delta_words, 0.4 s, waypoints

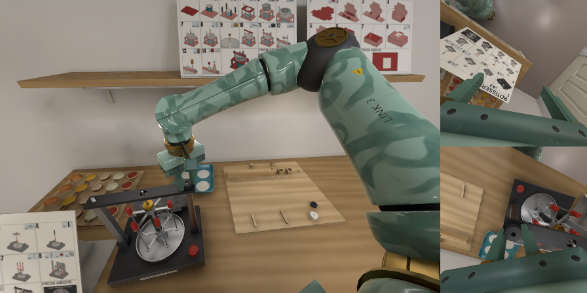R -98 328 302, 0 100 0, -76 0 -64, 29. L -722 192 45, 0 100 0, -90 0 -43, 110. Base. Head -25 34. Camera 1544, 0 55 83, 100 0 0

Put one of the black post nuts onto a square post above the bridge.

R right 1 down 1 near 1 tipnear 1 cw 50 close 10 L right 0 E500500
